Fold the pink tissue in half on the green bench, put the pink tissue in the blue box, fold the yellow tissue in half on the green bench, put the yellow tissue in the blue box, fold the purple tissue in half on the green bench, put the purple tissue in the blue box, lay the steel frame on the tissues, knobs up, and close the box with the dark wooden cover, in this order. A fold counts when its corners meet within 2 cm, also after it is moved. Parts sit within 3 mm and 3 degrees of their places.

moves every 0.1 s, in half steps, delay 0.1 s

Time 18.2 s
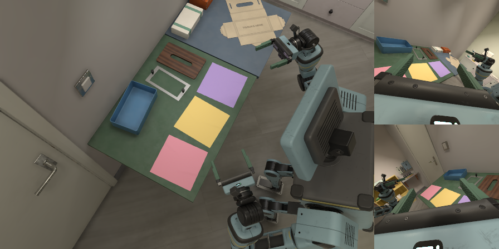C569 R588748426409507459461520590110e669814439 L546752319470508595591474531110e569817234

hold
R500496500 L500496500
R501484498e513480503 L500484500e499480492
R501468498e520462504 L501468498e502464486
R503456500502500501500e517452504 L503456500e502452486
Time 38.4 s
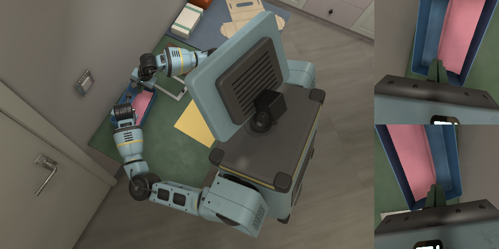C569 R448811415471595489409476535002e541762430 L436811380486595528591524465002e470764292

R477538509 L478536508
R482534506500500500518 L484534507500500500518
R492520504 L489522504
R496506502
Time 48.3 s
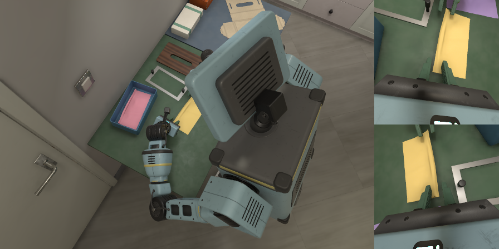C569 R515821414468579448415500553026e610775450 L496821381534577554585500447026e487790276

R500498500530500483500 L502498501469500518500
R500498500528500482500 L500498500468500520500
R500496500528500482500 L499496502471500520500e494478557
R500496500527500483500 L499496502472500518500
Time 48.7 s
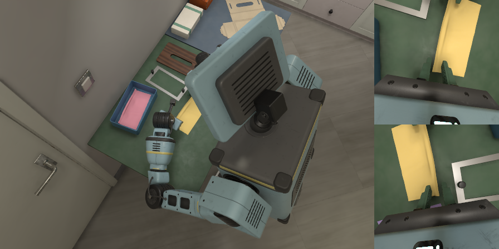C569 R515821414479592467415500553026e602775451 L496820381521592534585500447026e483784287

R498496499522500487500 L500496500478500513500
R499498502515500492500 L500496500485500508500
L500500500493500505500
R500500500
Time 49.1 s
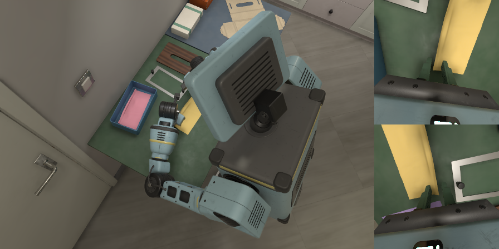C569 R515820414488598482415500553026e594775451 L496820381512598519585500447026e482780296

L500500500500500500500
hold
hold
R503508497500502500500 L500508500500502500500
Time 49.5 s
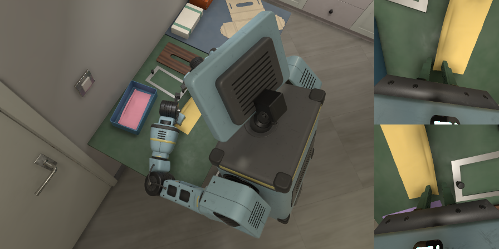C569 R515820414489598482415500553026e593775451 L496820381511598518585500447026e482780296

R505518497 L500518500
R504522498500502500500 L501522498500502500500
R502520501 L500520500
R500512500 L500512500
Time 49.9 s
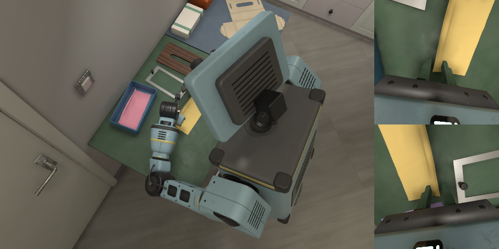C569 R516823414489598483416500554026e594776450 L496822381511598518584500446026e483781296

R501504498498500499487 L502504501500500500487
L502500501
R500500500500500500474 L500500500500500500479
hold
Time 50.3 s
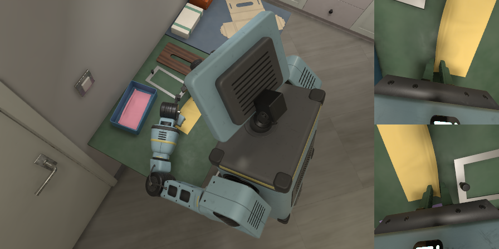C569 R516824414489598482416500554013e595777450 L496824382511598518584500446013e483781296

hold
hold
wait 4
R494476498 L497476497
R490448497 L491448495
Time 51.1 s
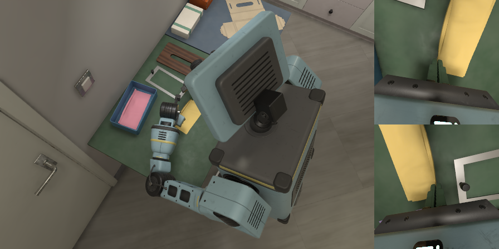C569 R516824414489598482416500554002e595777450 L496824381511598518584500446002e483781296

R484426494 L484426494
R480418493 L480418493
R466418490502496501500 L471418488500498500500
R451424487503494503500 L459424484500494503500
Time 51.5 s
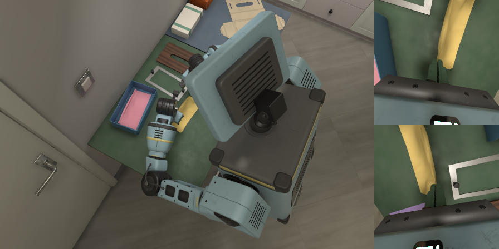C569 R513810412489598482416500554002e589773451 L493810380511598518584500446002e479776296

R426444483503490505500 L441444474502488507500e461456472
R406462476504484508500 L424462466505484509500
R392476473505480509500 L414476462505482509500
R394484474505482512500 L419484463505482509500
